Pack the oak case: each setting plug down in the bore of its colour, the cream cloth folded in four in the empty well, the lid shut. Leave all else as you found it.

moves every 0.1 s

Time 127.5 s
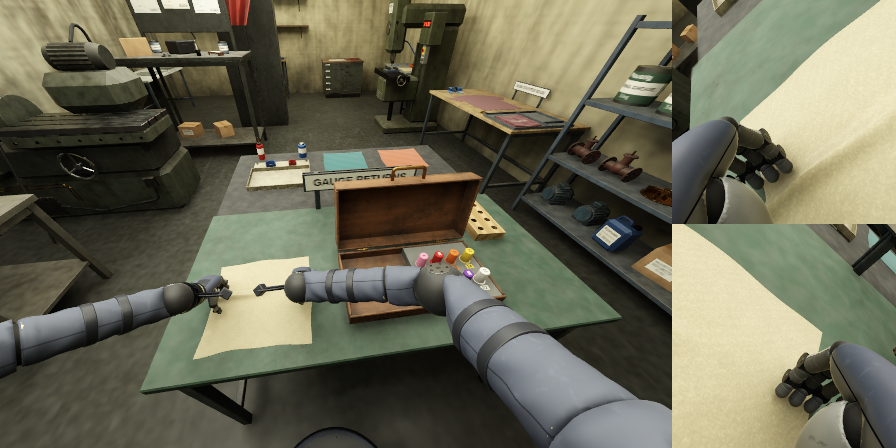C542 R471670350500600502488498599051t514511624i521577625m504577625r488578622l472580609e549595306 L408670343499600502511502401052t515490624i521423625m504422625r487422622l474417611e370579263 E500542

Rt501506500i500495500m500495500r500495500l500495500 Li500505500m500505500r500505500
Ri500495500m500495500r500495500l500495500 Lt501494500i500505500m500505500r500505500
Rt500505500i500495500m500495500r500495500l500495500 Li500505500m500505500r500505500
Rt500505500i500495500m500495500r500495500l500495500 Lt501494500i500505500m500505500r500505500
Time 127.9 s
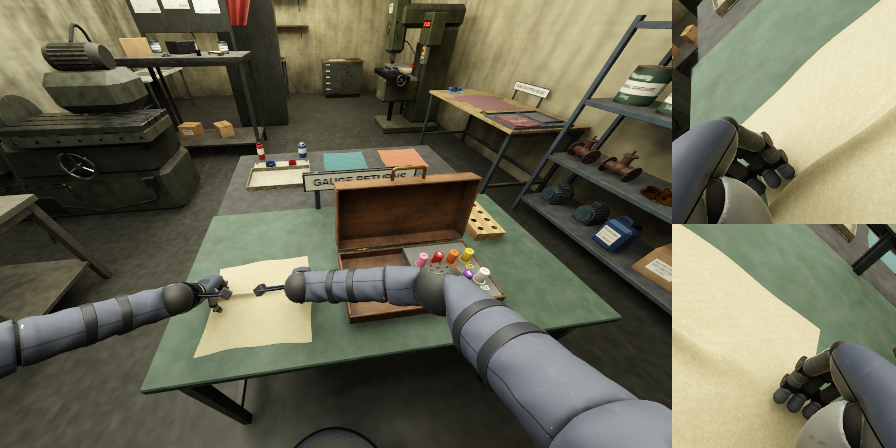C542 R471670350500600502488498599041t515514624i521570625m504571625r488571622l472573609e549595306 L408670343499600502511502401042t515486624i521429625m504429625r488429622l473410609e370579263 E500542

Rt500506500i500495500m500495500r500495500l500495500 Li500505500m500505500r500505500
Ri500495500m500495500r500495500l500495500 Lt500495500i500505500m500505500r500505500
Rt500506500i500495500m500495500r500495500l500495500 Lt500495500i500505500m500505500r500505500
Ri500495500m500495500r500495500l500495500 Li500505500m500505500r500505500
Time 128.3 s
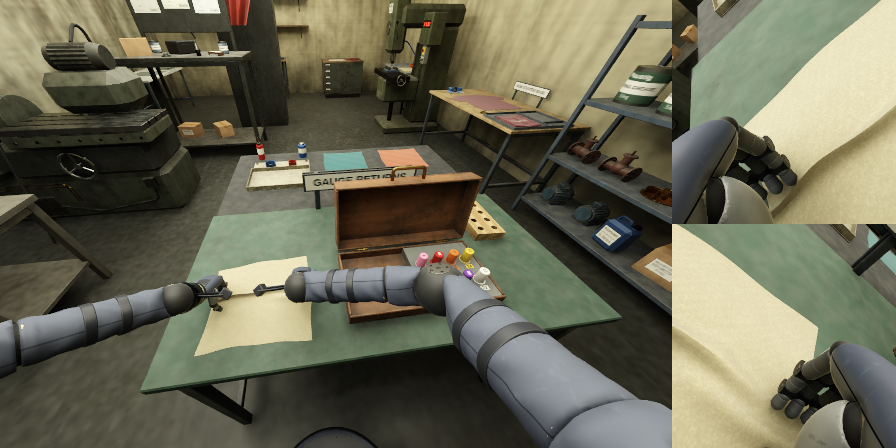C542 R471670350500600502488498599030t515519624i521564625m504564625r488565622l472567609e549595306 L408670343499600502511502401032t514483624i521436625m504435625r488435622l473409609e370579263 E500542

Rt500506500i500495500m500495500r500495500l500495500 Lt500495500i500505500m500505500r500505500
Rt500506500i500495500m500495500r500495500l500495500 Li500505500m500505500r500506500
Rt500506500i500495500m500495500r500495500l500495500 Lt501495500i500505500m500505500r500506500
Rt500506500i500495500m500495500r500495500l501495500 Lt501495500i500505500m500505500r500506500
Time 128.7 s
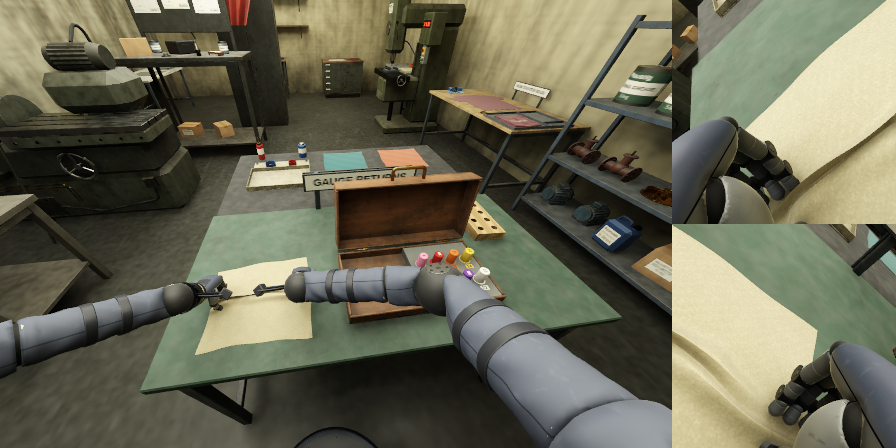C542 R471670351500600502488498599019t515524624i521558626m504558626r488559622l472560609e549595306 L408670343499600502511502401023t515479624i521442626m504441625r488442622l473410609e370579263 E500542

Rt500506500i500495500m500494500r500495500l501494500 Lt501495500i500506500m500505500r500506500
Rt500506500i500494500m500494500r500495500l500495500 Lt500495500i500506500m500506500r500506500
Rt500506500i500494500m500494500r500495500l500495500 Lt500495501i500506500m500506500r500506500
Rt500506500i500494499m500494500r500495500l500495500 Lt500495500i500506499m500506500r500506499
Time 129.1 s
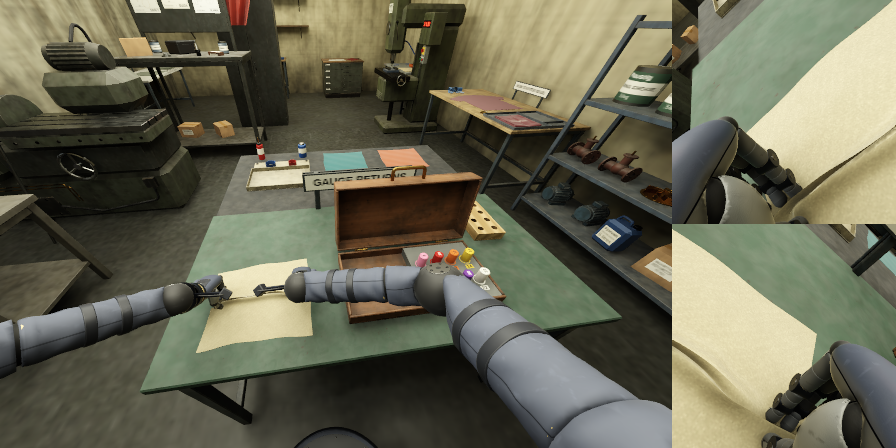C542 R471670351500600502488497599005t515531624i521551626m504551626r488552622l472553609e549595306 L408670343499600503511503401013t515476625i521449626m504448626r488449622l472409609e370579263 E500542

Rt500506500i500495499m500494500r500495500l500495500 Lt500494500i500505499m500506500
Rt500506500r500495500 Lt500492500r500503500
Rt500504499i500498499m500498499 Lm500504499
Rt501509498i500496499m501497498 Lt500492499
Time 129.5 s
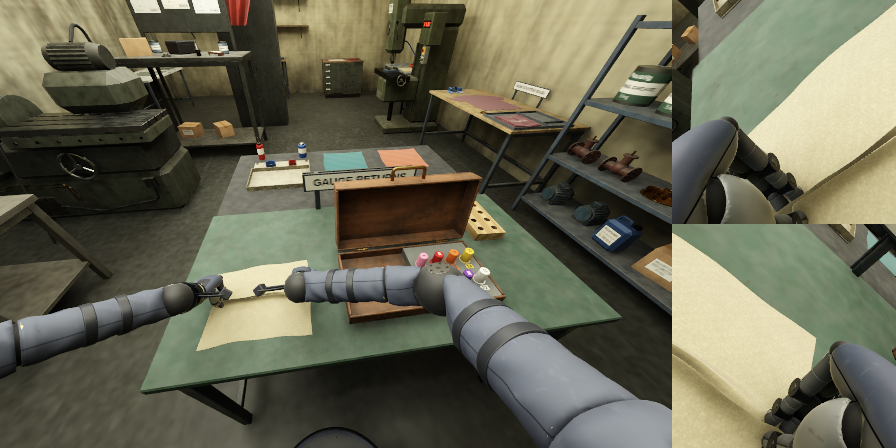C542 R471670351500600503488497599001t515532625i521548625m504548626r488547622l472549609e549595307 L408669343499600503511503401004t515471625i521452625m504452626r488453622l472409609e370579263 E500542

Rt501514496i500494497m501496497 Li500502499
Rt501514496i499494498 Lt501489497i499505498m501503498
R501503501 Lt501487496i499506497m501504498
Li499506498
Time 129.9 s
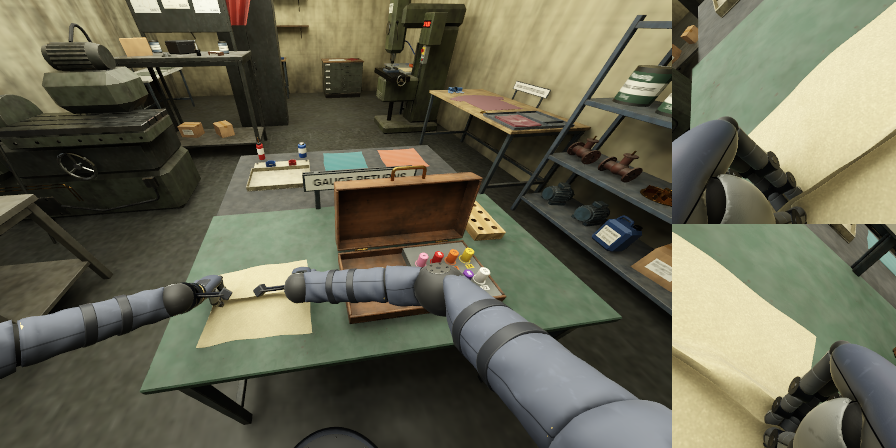C542 R471670350500600503488497599000t515535624i521548625m504547625r488547622l472549609e549595306 L408670343499600502511503401001t515468624i521452625m504453625r488453622l472409609e370579263 E500542

hold
hold
hold
hold
R501490501 L499491500
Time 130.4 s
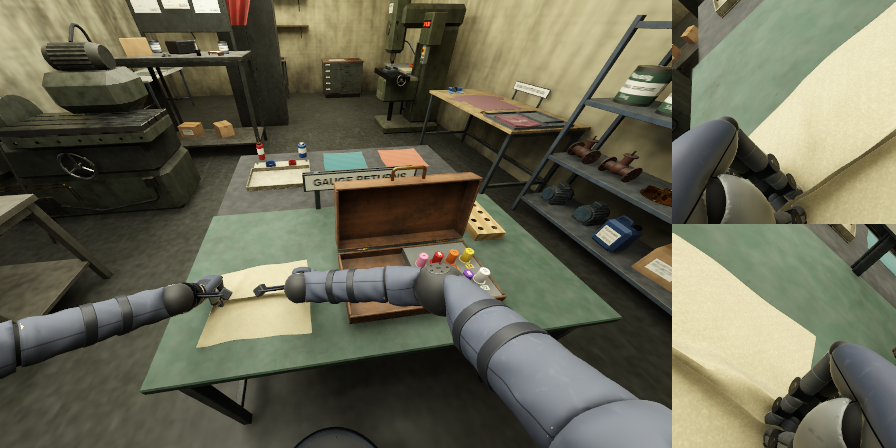C542 R471669350500600502488498599000t515535624i520548625m504547625r488547622l472549609e549595306 L408669343499600502511502401000t516468624i521452625m504454625r488453622l473409609e370579263 E500542

R502477501 L500478500e495486496
R503468502m500497499 L502468502
R506466503 L505466501
R510465504 L509465503500499500500
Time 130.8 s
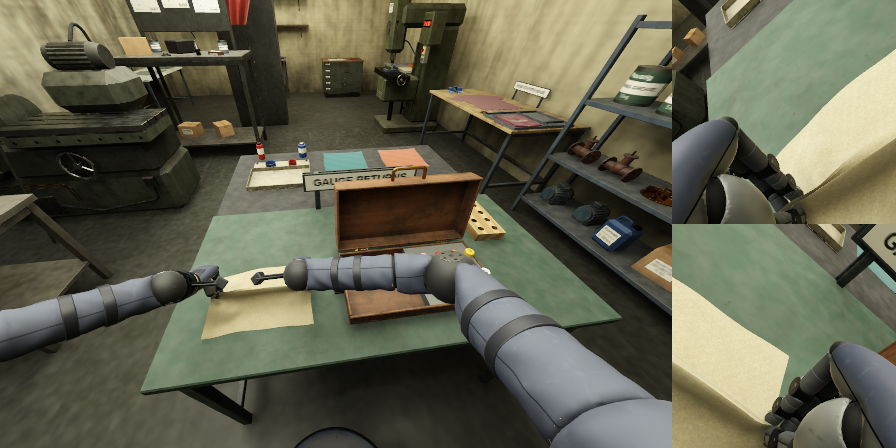C542 R473656351500600503488497599000t515535624i520548625m504546625r488547622l472549609e553590309 L410656343499600503512503401000t516468624i521452625m504454625r488453622l473409609e368574260 E500542

R513466506499500500500e516480508 L512466505
R516467509e518478508 L515467508499500500500
R519468511499499500500 L518468509
R521469511 L520468510499499500500
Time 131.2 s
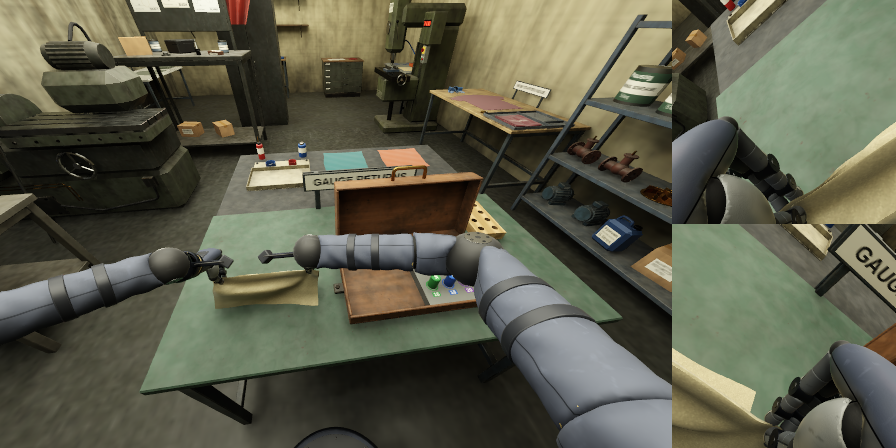C542 R481641355500600502487498599000t515535624i520548625m504546625r488547622l472549609e561581312 L417641346499600502512502401000t516468624i521452625m504454625r488453622l473409609e368570262 E500542

R522469510499499500500 L521468510499499500500
R521470510498500499500 L521470509e506493516
R518474510 L518474508499500500500e506493515
R510485506 L510485505e504494510
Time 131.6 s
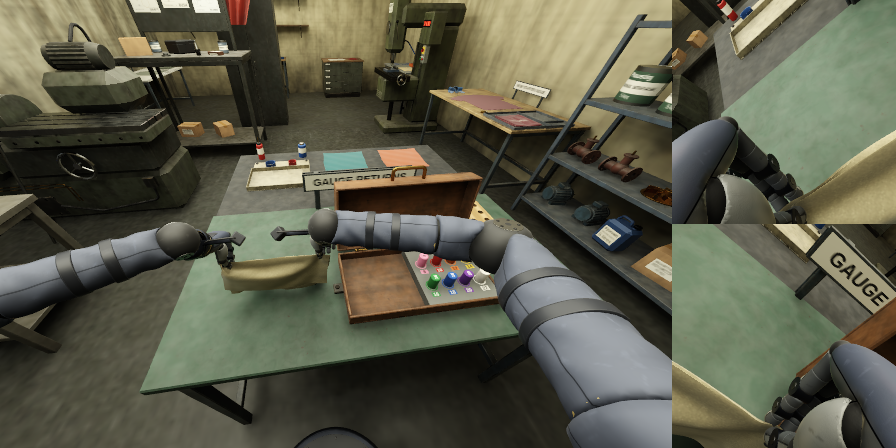C542 R489629359500600500487500599000t514535624i521548625m504546625r488547622l472549609e569574313 L425629350500600501513501401000t516468624i521452625m504454625r488453622l473409609e370568269 E500542

R504495502500499500500 L503495502e501498503
hold
hold
hold
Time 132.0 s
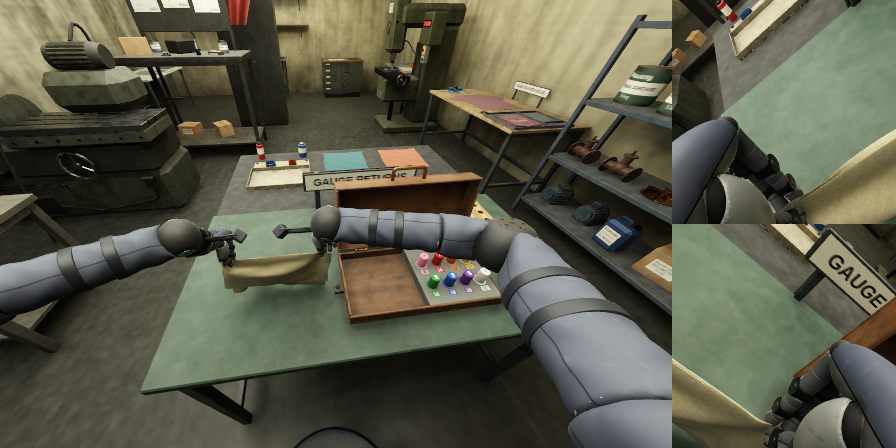C542 R489628359500600500486500599000t514535624i521548625m504546625r488547622l472549609e571573313 L425629351500600500513500401000t516468624i521452625m504454625r488453622l473409609e371567270 E500542

hold
hold
hold
hold
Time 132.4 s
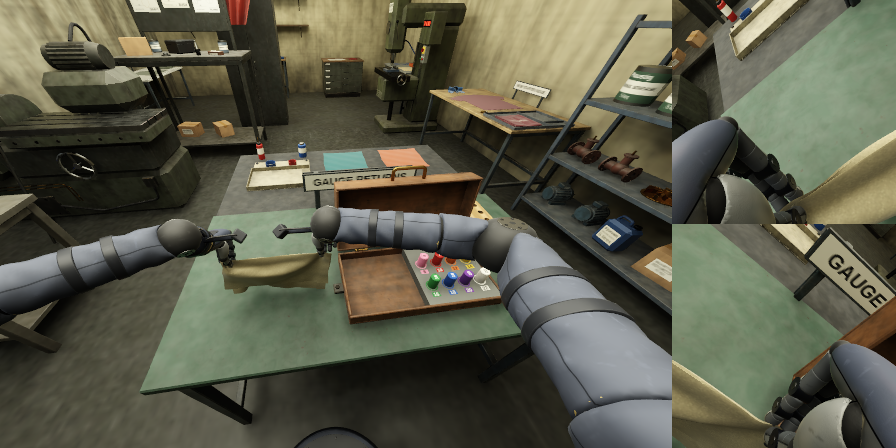C542 R489629359500600500486500599000t514535624i521548625m504546625r488547622l472549609e571573313 L425629350500600500513500401000t516468624i521452625m504454625r488453622l473409609e371567270 E500542

hold
hold
hold
hold
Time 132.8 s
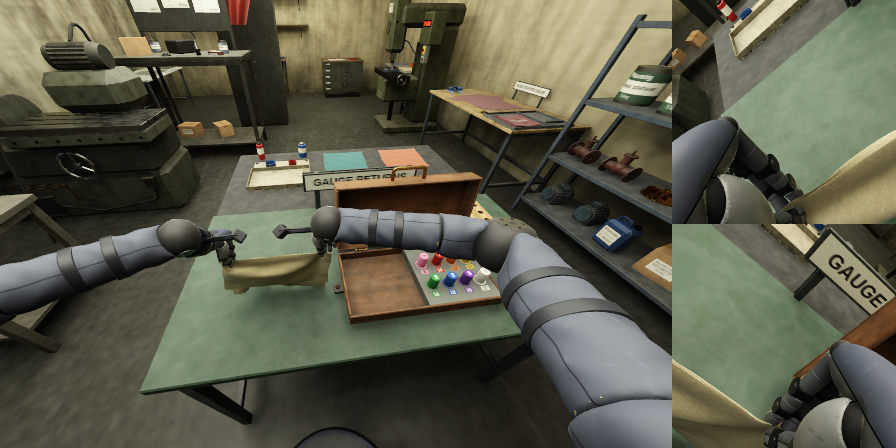C542 R489629359500600500486500599000t514535624i521548625m504546625r488547622l472549609e571573313 L425629350500600500513500401000t516468624i521452625m504454625r488453622l473409609e371567270 E500542

hold
hold
R501509493 L500509493
R502519486 L501519486
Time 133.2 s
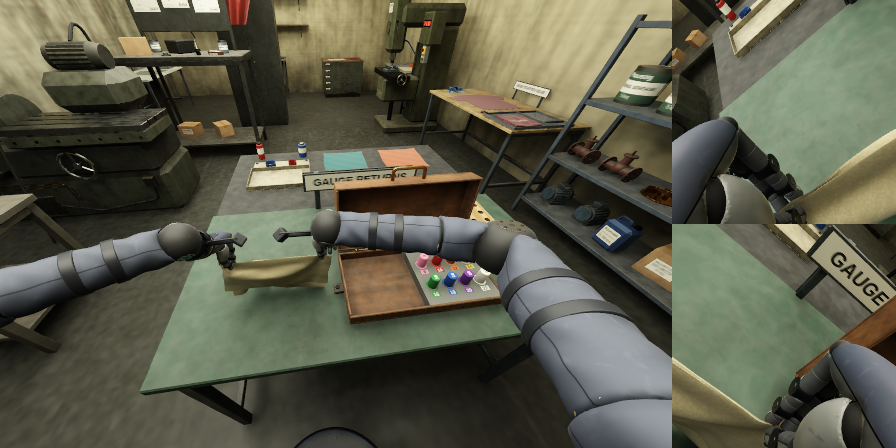C542 R489632357500600500486500599000t514535624i521548625m504546625r488547622l472549609e571574312 L425632348499600500513500401000t516468624i521452625m504454625r488453622l473409609e371568269 E500542

R503522481e505510497 L502522480
R503520478501500500500e505509497 L503520477501499499500
R504519473503500500500e506511496 L503519473502500500500
R504517469504500501500 L504517469504500501500
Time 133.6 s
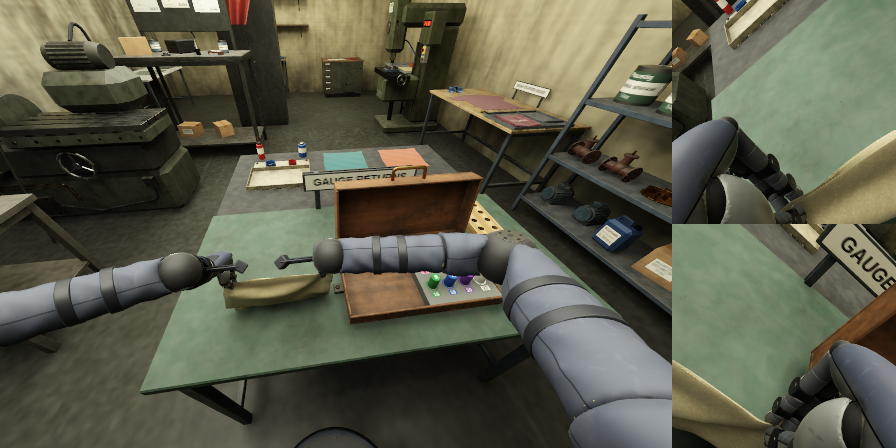C542 R490640347500600503486497599000t514535624i521548625m504546625r488547622l472549609e573579311 L427640338499600503513503401000t516468624i521452625m504454625r488453622l473409609e369570264 E500542

R505516467504500501500 L505516467504500500500
R505517468504500500500 L505518468504500500500
R504520470504500500500 L504520470504500501500
R504522472503500500500e502517493 L503522471503500501500
